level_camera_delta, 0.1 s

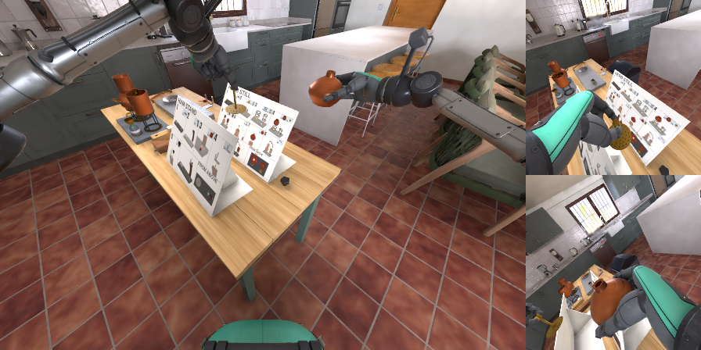R 184 191 532, -93 32 17, 17 -1 99, 94, tips 14 -9 124, 21 102 125, 4 98 126, -12 97 122, -28 97 106. L -83 165 509, 41 88 23, 47 2 -88, 4, tips 16 -33 124, 16 -59 126, 7 -45 63, -10 -43 56, -22 -42 51. Base. Head 0 38. Camera 1291, 0 71 70, 100 0 0

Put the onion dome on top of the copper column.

R501466500500500499485t500527504i496487503m504485499r500500500l500501500 L500499500500500500496t501487496i502512496m500500500r500500500l500500500 B500500500
